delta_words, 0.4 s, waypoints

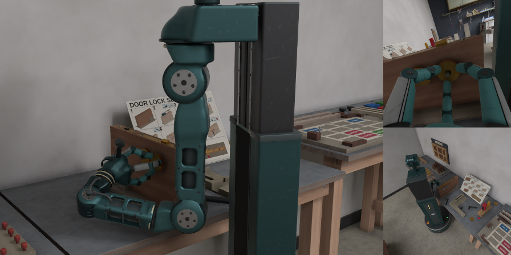R -118 436 1375, 79 0 62, 43 71 -56, 37, tips 0 -23 151, 25 15 152, -24 14 152. Base. Camera 592, 0 23 97, 100 0 0

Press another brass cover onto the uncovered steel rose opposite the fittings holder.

R right 3 away 2 tipaway 0 close 15t500505498i489494496m510494496 B500500500
